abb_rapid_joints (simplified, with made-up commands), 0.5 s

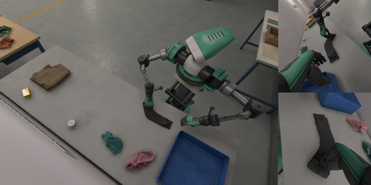R joints 65 41 -65 108 67 -79 1, 450 -78 39, -15 -25 -96, 49 82 -29, 0, tips 15 41 125, 21 48 125, 4 51 127, -12 47 122, -28 49 109. L joints 117 89 -104 119 116 -65 -41, 408 273 173, 1 0 -100, -39 92 0, 52, tips 15 -13 124, 21 -81 125, 4 -81 125, -13 -81 121, -27 -83 109. Torso joints 240. Base. Camera 991 308 1161, -41 -40 -82, -75 66 5
T_ROB_R: MoveAbsJ [64.6,40.9,-65.5,107.8,67.2,-78.5,0.6], v10, fine, tool0;
T_ROB_R: g_MoveTo 0.0;
T_ROB_R: Set_thumb [14.6,41.1,125.1];
T_ROB_R: Set_index [21.0,48.4,125.0];
T_ROB_R: Set_middle [3.7,51.5,126.7];
T_ROB_R: Set_ring [-12.5,47.0,122.0];
T_ROB_R: Set_little [-27.5,49.1,109.4];
T_ROB_L: MoveAbsJ [116.8,89.2,-104.2,119.1,115.9,-64.7,-41.4], v10, fine, tool0;
T_ROB_L: g_MoveTo 52.3;
T_ROB_L: Set_thumb [14.9,-13.4,124.3];
T_ROB_L: Set_index [21.2,-80.6,125.4];
T_ROB_L: Set_middle [4.0,-80.8,125.3];
T_ROB_L: Set_ring [-12.6,-81.1,121.5];
T_ROB_L: Set_little [-27.0,-83.0,108.9];
Set_torso [239.7];
Set_base [0.0,0.0,0.0];

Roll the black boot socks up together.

T_ROB_R: MoveAbsJ [70.3,34.3,-70.0,101.2,68.7,-93.8,2.0], v60, fine, tool0;
T_ROB_R: Set_thumb [16.8,58.5,118.6];
T_ROB_R: Set_index [20.0,40.8,122.2];
T_ROB_R: Set_middle [4.5,43.6,122.9];
T_ROB_R: Set_ring [-12.4,47.6,121.9];
T_ROB_R: Set_little [-27.5,49.0,109.4];
T_ROB_L: MoveAbsJ [116.8,89.2,-104.2,119.1,115.9,-64.8,-41.4], v10, fine, tool0;
T_ROB_L: g_MoveTo 52.1;
T_ROB_L: Set_thumb [15.1,-13.1,124.4];
T_ROB_L: Set_index [21.2,-80.5,125.4];
T_ROB_L: Set_middle [3.9,-81.3,125.5];
T_ROB_L: Set_ring [-12.6,-80.4,121.4];
T_ROB_L: Set_little [-27.1,-83.0,108.9];
